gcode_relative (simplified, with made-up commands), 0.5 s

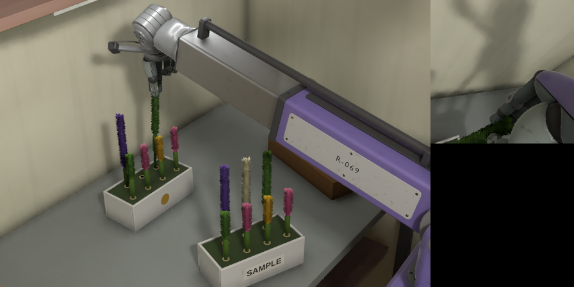R 819 -141 284, 1 -1 -100, 61 -79 1, 8, tips 15 35 121, 24 59 122, 7 59 123, -8 28 64, -17 31 57. Camera -139 899 986, 52 -68 -52, -80 -59 -2

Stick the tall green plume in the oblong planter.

G91 G1 X0.6 Y0.1 Z10.3 A0.0 B0.0 C0.0 S0.0
